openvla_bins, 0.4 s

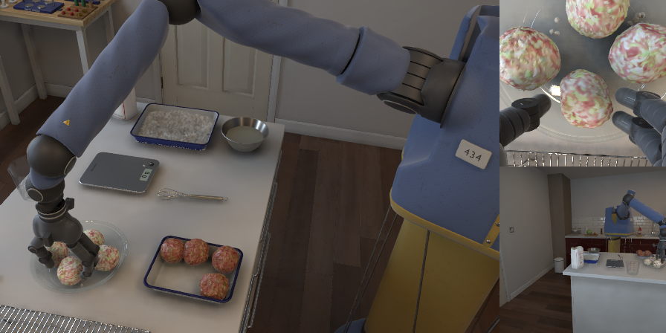R -451 244 1135, -7 78 62, 99 15 -8, 73, tips 0 -48 176, 15 46 178, -15 47 178. Base. Camera 1890, 6 -78 -62

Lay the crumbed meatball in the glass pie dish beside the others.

130 108 112 128 128 128 123 128 128 128 128 128 128 128 128 128 128 128 128
